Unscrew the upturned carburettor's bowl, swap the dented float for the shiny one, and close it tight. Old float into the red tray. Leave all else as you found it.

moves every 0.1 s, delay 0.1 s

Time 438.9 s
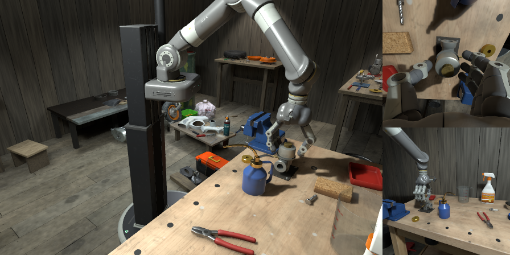C524 R590614460500600501434500575068t500454676i530544678m500545678r470544678e549487528

R499500499500528500500
R500500500500509500500
hold
hold
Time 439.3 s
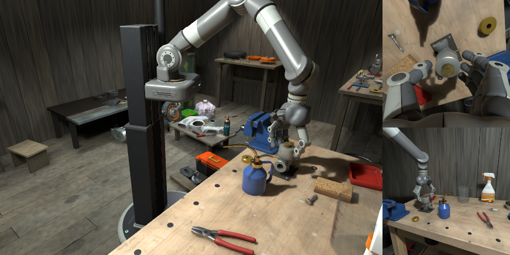C524 R590614460500600500465500594068t500454676i530544678m500545678r470544678e550488531

Rt500504500i500496500m500496500r500496500
R500500500500499500500t500512500i500488500m500488500r500488500
Re504503504
R500500500500498500500t500499500i500501500m500501500r500501500
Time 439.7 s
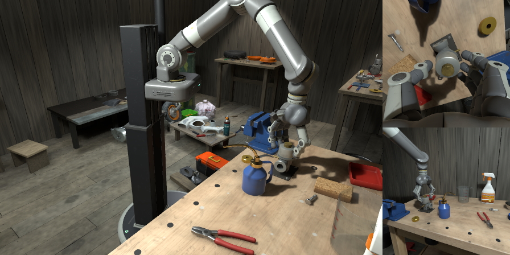C524 R590614460500600500464500593058t500460676i530538678m500541678r470537678e551489531

R500500499500496500500t500503499i500502500m500498500r500502500e504504504
R500500499500493500500t500514496i500497499m500492498r500497499e505504504
R500500500500483500500t500525492i500488497m500485497r500488497
R501500500500471500500
